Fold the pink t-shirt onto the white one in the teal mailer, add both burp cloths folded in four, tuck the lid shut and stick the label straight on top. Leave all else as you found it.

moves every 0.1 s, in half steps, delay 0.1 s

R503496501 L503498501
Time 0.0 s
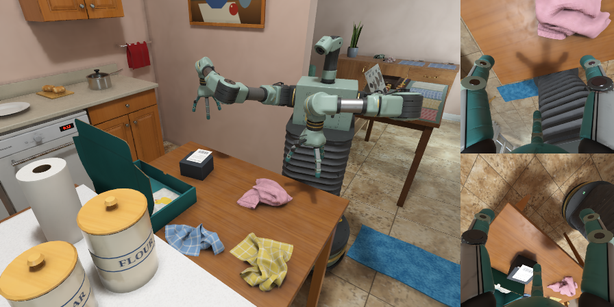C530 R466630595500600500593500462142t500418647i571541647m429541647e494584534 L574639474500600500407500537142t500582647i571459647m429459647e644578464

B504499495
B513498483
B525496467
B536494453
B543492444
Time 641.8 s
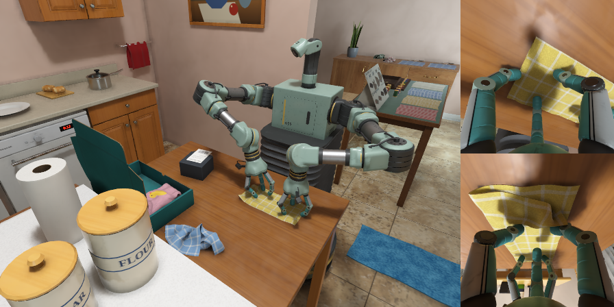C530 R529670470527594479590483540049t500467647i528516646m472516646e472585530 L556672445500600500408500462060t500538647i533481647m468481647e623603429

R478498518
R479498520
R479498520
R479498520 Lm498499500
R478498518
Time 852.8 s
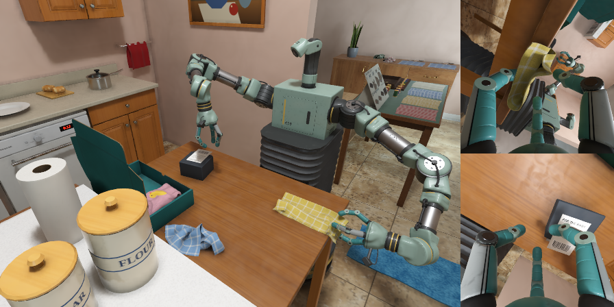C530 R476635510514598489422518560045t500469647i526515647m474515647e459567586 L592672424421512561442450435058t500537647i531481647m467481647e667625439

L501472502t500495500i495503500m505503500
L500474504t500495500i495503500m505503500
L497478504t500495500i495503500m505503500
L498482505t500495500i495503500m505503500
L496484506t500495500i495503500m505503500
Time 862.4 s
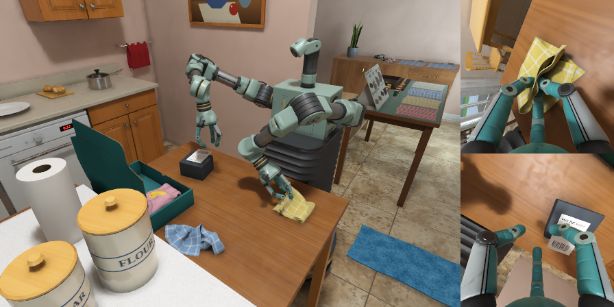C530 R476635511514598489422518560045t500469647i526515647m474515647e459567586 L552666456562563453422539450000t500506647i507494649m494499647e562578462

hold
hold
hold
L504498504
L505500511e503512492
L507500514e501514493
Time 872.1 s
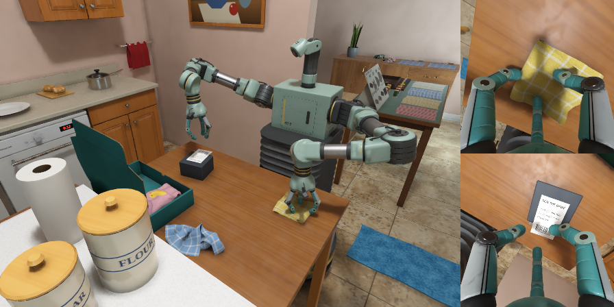C530 R464631523514598489422518560045t500469647i526515647m474515647e457574600 L564671446508599493408505462060t500538647i533481646m467481646e625597429

L532500479
L540502473
L543502470
L545502469
L545500469m501500501
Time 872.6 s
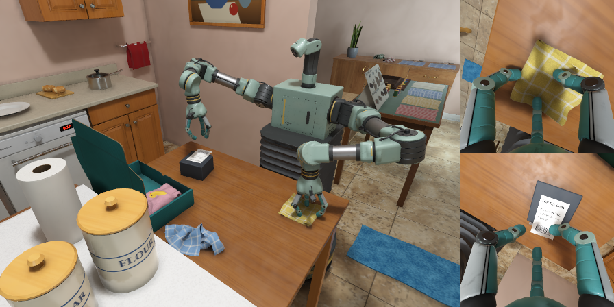C530 R464631523514598489422518560045t500469647i526515647m474515647e457574600 L570671442508599493408505462060t500538646i533481646m467481646e631597429

L545500469
L545500469
L546502470
L546502470
L546502470
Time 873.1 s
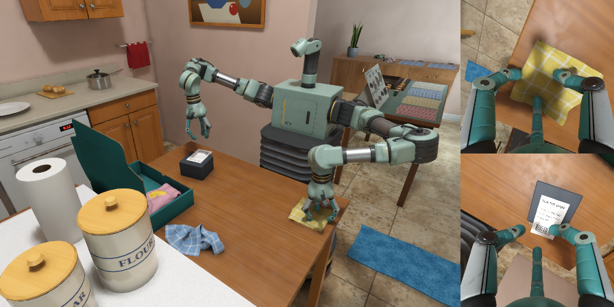C530 R464631523514598489422518560045t500469647i526515647m474515647e457574600 L578671435508599493408505462060t500538647i533481646m467481647e641597430

L545502469t500501500
L545500469
L545500469
L541500470
L537502475m500499500
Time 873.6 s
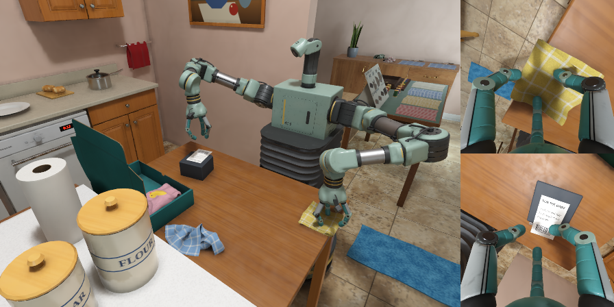C530 R464631523514598489422518560045t500469647i526515647m474515647e457574600 L587671429508599493408505462060t500539646i533481646m467481647e650597432

L528502484t500500501
Lt500499501
hold
Lt500499500m500499500
L504502500
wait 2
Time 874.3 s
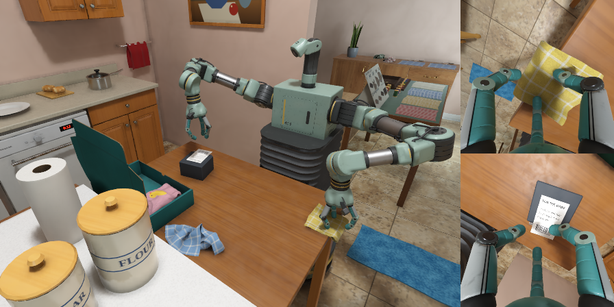C530 R464631523514598489422518560045t500469647i526515647m474515647e457574600 L590671426508599493408504462060t500538647i533481646m467481647e655597433

L503490501
L503480501
L503478501
hold
hold
Lm500501500
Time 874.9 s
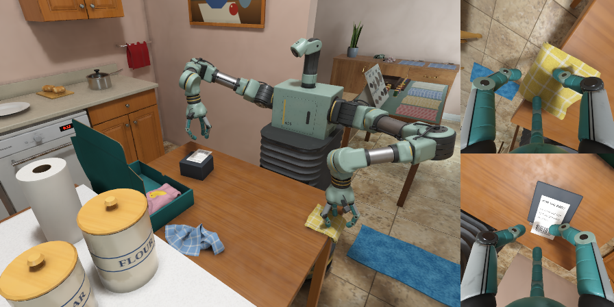C530 R464631523514598489422518560045t500469647i526515647m474515647e457574600 L591669426508599493408505462060t500538647i533481646m468480647e655596433

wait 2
L504488498503500505500t500508500i507496501m493496500
L505478497508500512500t500510500i509495501m491495500
L510472493514500520500
L513472491521500528500i504498500
L518478487524500530500
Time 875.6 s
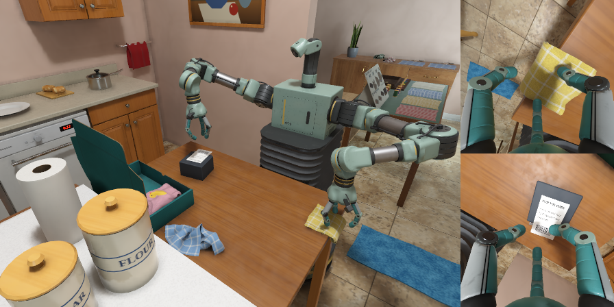C530 R464631523514598489422518560045t500469647i526515647m474515647e457574600 L591666426503600497408502462076t500546647i540477647m460477647e658596434

L520486486525500532500
L521494485526500534500
L521496485524500535500
L522498487524500535500
L521498487524500535500
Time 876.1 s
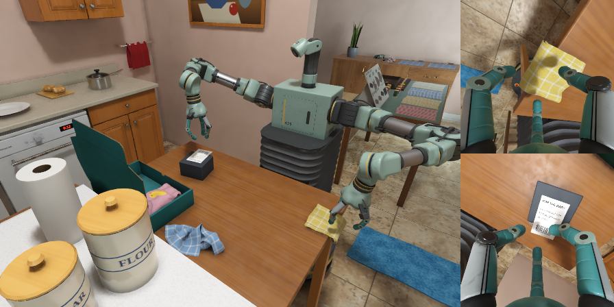C530 R464631523514598489422518560045t500469647i526515647m474515647e457574600 L594664423479596516409487461079t500548647i542476647m459476647e673602441

L519500488526500534500
L519502488526500534500
L519506488525500532500
L517510489523500533500
L515514490523500533500
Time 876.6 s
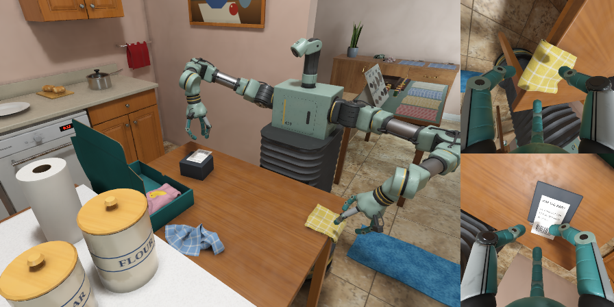C530 R464631523514598489422518560045t500469647i526515647m474515647e457574600 L597664421459586532413474458079t500548647i542476647m459476647e678605444

L513518491526500534500
L512520492526498534500
L511520495526498534500
L505518497523500533500
L504518498523500533500
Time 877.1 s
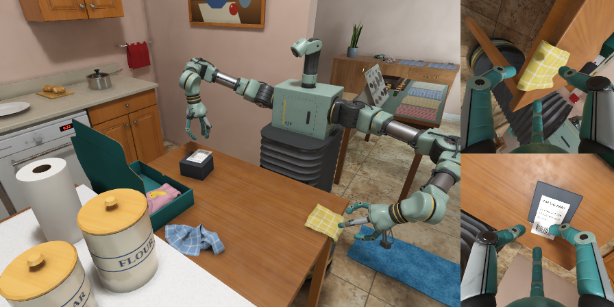C530 R464631523514598489422518560045t500469647i526515647m474515647e457574600 L599668419441567546421463452079t500548647i542476647m459476647e679610444

L501518502523500533500
L499518503526500534500
L497518504526498534500
L494518505524498535500
L491518509523498533500e460544482
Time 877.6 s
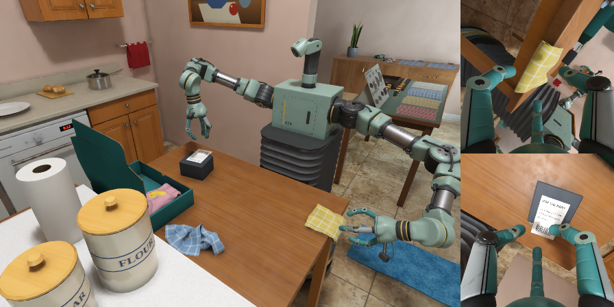C530 R464631523514598489422518560045t500469647i526515647m474515647e457574600 L599671419428542556430455445079t500548647i542476647m459476647e674618442

L485518514523500533500
L473514522521500528500
L463512530518500522500
L463506530512500514500
L469500527
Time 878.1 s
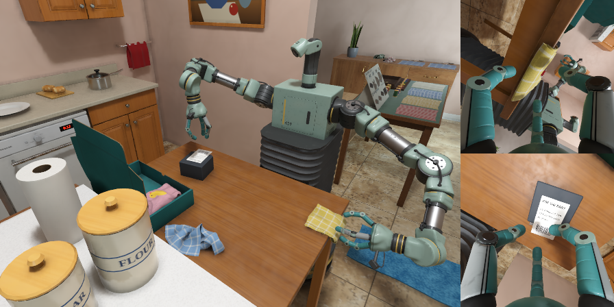C530 R464631523514598489422518560045t500469647i526515647m474515647e457574600 L595674422422517560441450437079t500548647i542476647m459476647e668626440

L482498518
hold
hold
L499496503
hold
hold
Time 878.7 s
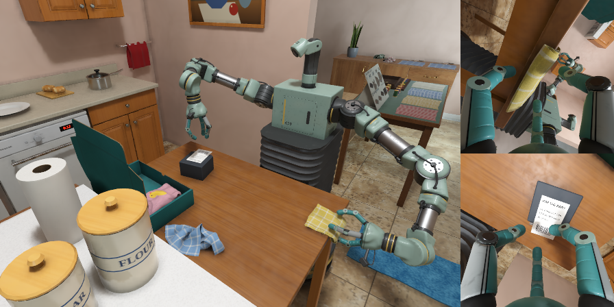C530 R464631523514598489422518560045t500469647i526515647m474515647e457574600 L591675426421512561442450435079t500548647i542476647m459476647e667628440

L504496498t500495500i495502500m504502500
L509496496
L511492495t500495500i495502500m504502500
L509488496t500494500i495503500m504503500
L505484497t500494500i495503500m505503500
L504482500t500494500i495503500
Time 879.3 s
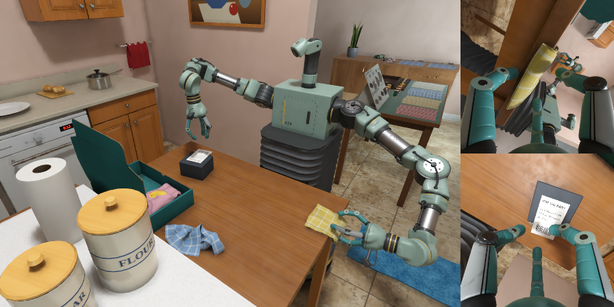C530 R464631523514598489422518560045t500469647i526515647m474515647e457574600 L592674425421512560442450435068t500542647i536479647m463479647e668627440

L503478501t500494500i495503500m505502500
L501476502t500494500i495503500m505503500
L501474502t500494500i495503500m505503500
L499474503t500494500i495503500m505503500
L499476503t500494500i495503500m505503500
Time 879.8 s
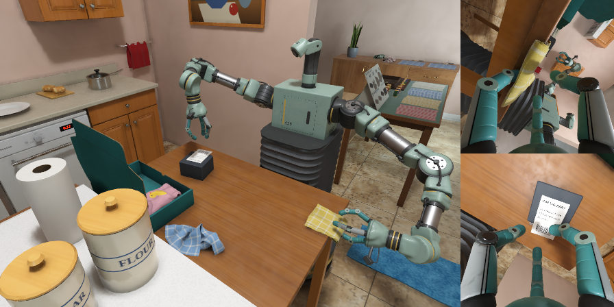C530 R464631523514598489422518560045t500469647i526515647m474515647e457574600 L593670424421513560442450435051t500532647i529483647m470483647e669625441

L499478503t500494500i495503500m505503500
L498480505t500494500i495503500m505503500
L496484506t500494500i495503500m505503500
L495488507t500494500i495504500m505503500
L495492507t500494500i495504500m505503500
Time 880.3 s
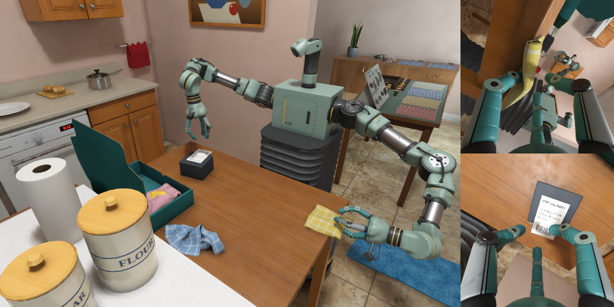C530 R464631523514598489422518560045t500469647i526515647m474515647e457574600 L592666425421513560442450435033t500522647i522487647m477487647e671623441

L493494508t500494500i494503500m505503500
L493496508t500494499i494503499m505503499
L494498505t500494499i494503499m505503499
L494500505t500494500i494503500m505503500
L496500506i495503500
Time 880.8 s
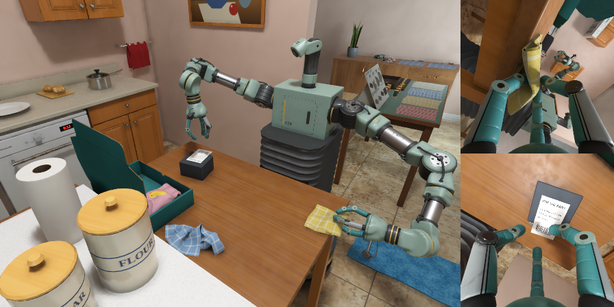C530 R464631523514598489422518560045t500469647i526515647m474515647e457574600 L591666426421513560442450435016t500513646i514492647m484491646e671623441

L496500506t500496500i495503500m504502500
L498500505t500495500i494503499m505503500
Lt500494500i494504499
L499500503t500494500i494504499m505503500
L499500503t500492498i497503498m506503499
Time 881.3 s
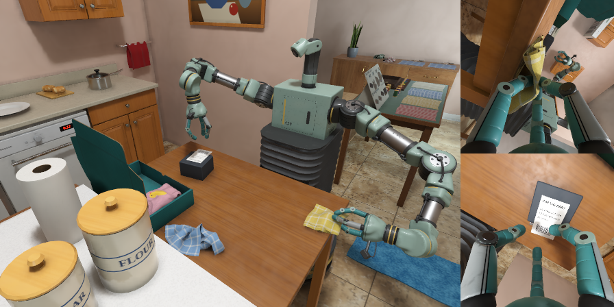C530 R464631523514598489422518560045t500469647i526515647m474515647e457574600 L590666426421512560442450435005t500508648i510493648m489494647e671623441

Lt500497498m506504499
Lm507504499
Lm507504499
Lm508504498
Lt500485492i482511489m517509488
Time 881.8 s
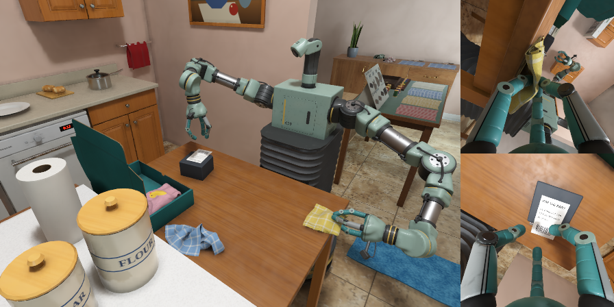C530 R464631523514598489422518560045t500469647i526515647m474515647e457574600 L590667426421512560442450435003t500507648i512493649m493496649e671624441

Lt500474484i468518476m529516474
Lt500468476i460522463m537521461
Lm536520463
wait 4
L499498503
hold
hold
L498490505496500496500
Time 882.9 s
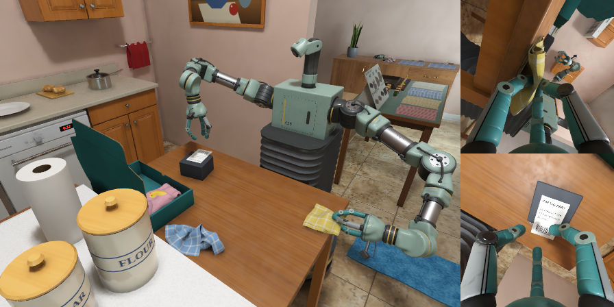C530 R464631523514598489422518560045t500469647i526515647m474515647e457574600 L590667426421513560442450435000t500505647i511494648m494498648e671624441

L495482507492500488500
L491470509486500480500
L489464510480500474500
L487458511476500470500
L486456512473500469500
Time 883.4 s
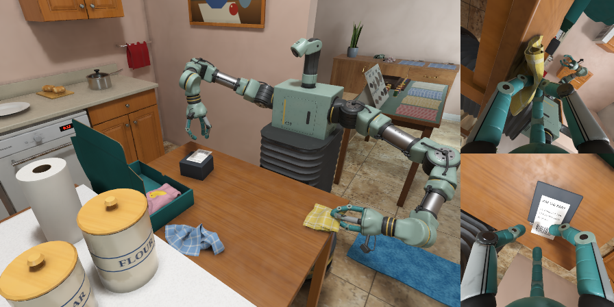C530 R464631523514598489422518560045t500469647i526515647m474515647e457574600 L588663428424526559437452439000t500505647i511494648m494498648e674619442

L484454513472500467500
L484454513473500469500
L482454513473502469500e501458497
L482454513473502469500e497460495
L482452513473502469500e487460493
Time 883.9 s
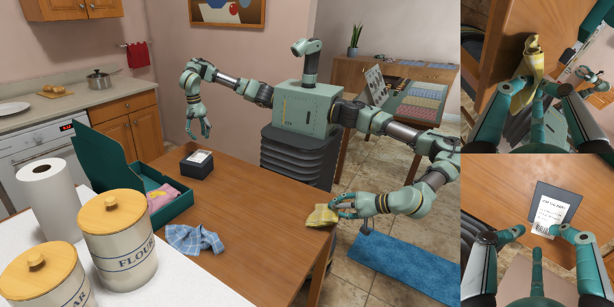C530 R464631523514598489422518560045t500469647i526515647m474515647e457574600 L585655430433553552426457449000t500505647i511494648m494497648e678610444

L482452513473502469500e484460490
L480452514473502469500
L479452513471504470500
L479452511470508472500
L478452509469512473500
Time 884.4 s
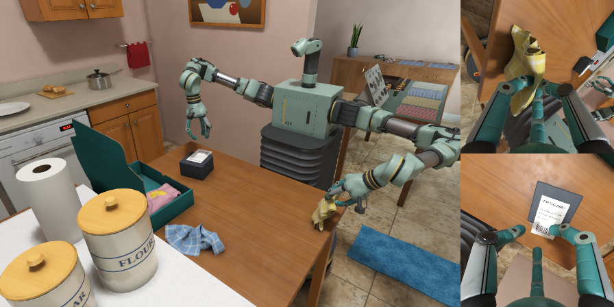C530 R464631523514598489422518560045t500469647i526515647m474515647e457574600 L582647432448575540416465458000t500505647i511493648m494497648e675602442

L475452508470514475500
L475452508470516477500
L473452504470516477500
L473452504469518478500
L470454504469518478500
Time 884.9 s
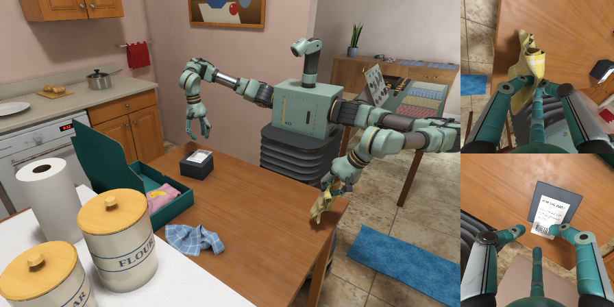C530 R464631523514598489422518560045t500469647i526515647m474515647e457574600 L577638432465590527408472474000t500505647i511493648m494497647e666593438

L470454504469518478500
L470456504470516477500
L470456504470516477500
L472458503471520479500
L471460501470524481500
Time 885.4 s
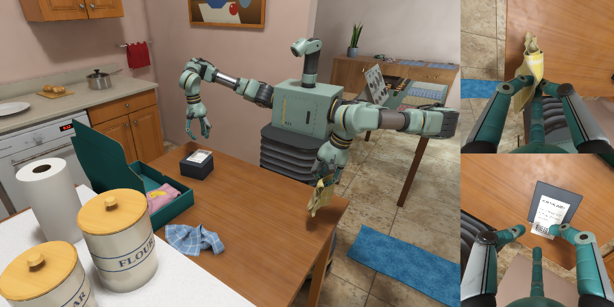C530 R464631523514598489422518560045t500469647i526515647m474515647e457574600 L571630432483598510402484490000t500505647i511493648m494497647e652581436

L471462501471528483500
L469462500474528484500
L469462500474528484500
L468464498474528484500
L468464498474528484500
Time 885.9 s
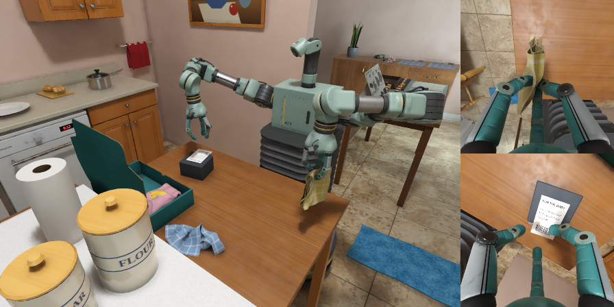C530 R464631523514598489422518560045t500469647i526515647m474515647e457574600 L565622432495600493401496511000t500504647i511492648m494497647e640569437

L468466498475528486500
L469466496475528486500
L469468496475528486500
L473472496478524487500
L479478497481520489500
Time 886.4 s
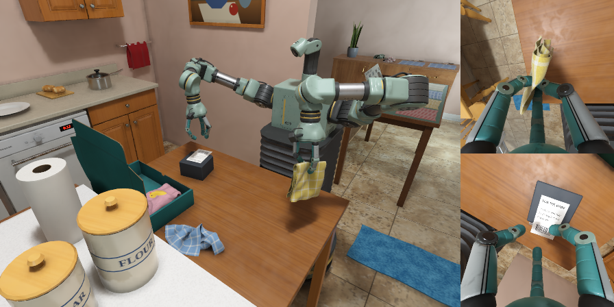C530 R464631523514598489422518560045t500469647i526515647m474515647e457574600 L558616430503597476405510530000t500504647i511492649m494497647e628559442

hold
hold
L502496499
hold
hold
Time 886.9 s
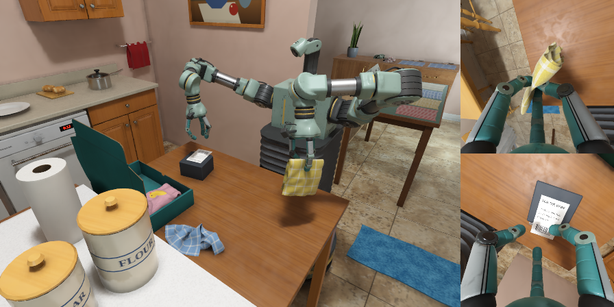C530 R464631523514598489422518560045t500469647i526515647m474515647e457574600 L556614430504595469408516536000t500504647i510492649m494497647e624556444

hold
hold
hold
L504498500
hold
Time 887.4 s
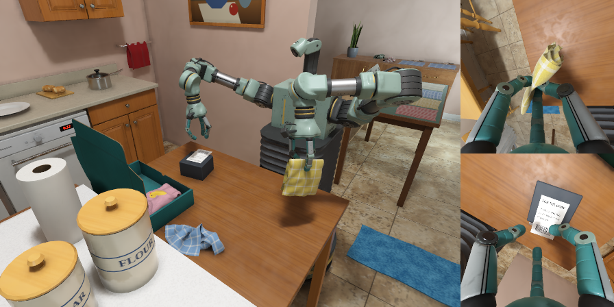C530 R464631523514598489422518560045t500469647i526515647m474515647e457574600 L556614430504595469408516536000t500504647i510492649m494497647e624556444

hold
hold
hold
hold
hold
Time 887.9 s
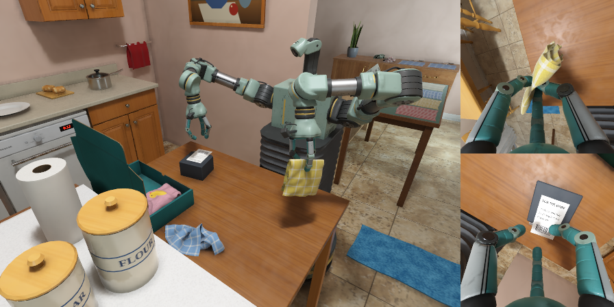C530 R464631523514598489422518560045t500469647i526515647m474515647e457574600 L556614429504595469408516536000t500504647i510492649m494497647e624556444

hold
hold
hold
hold
hold
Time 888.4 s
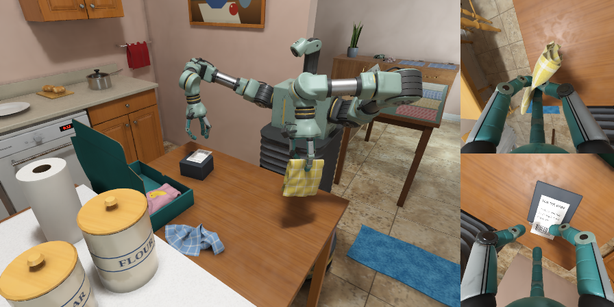C530 R464631523514598489422518560045t500469647i526515647m474515647e457574600 L556614429504595469408516536000t500504647i510492649m494497647e624556444

hold
B500497496
B498487485
B496473469
B493459454
B491450443
